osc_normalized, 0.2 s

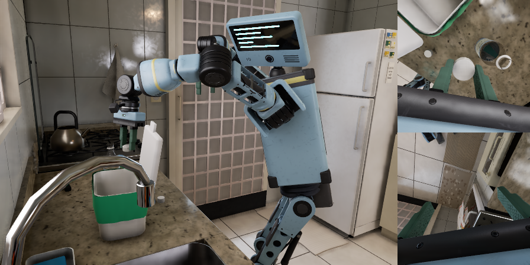R 360 64 1280, 0 0 -100, 26 97 0, 110. L 510 497 1116, 3 12 -99, 96 -29 -1, 35. Camera -20 1321 1388, 30 -93 -23, -95 -31 2

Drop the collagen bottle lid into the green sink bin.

[0.006, -0.003, -0.001, 0.000, -0.001, -0.324, -1.00, -0.032, 0.291, 0.014, -0.022, 0.010, 0.028, 1.00]
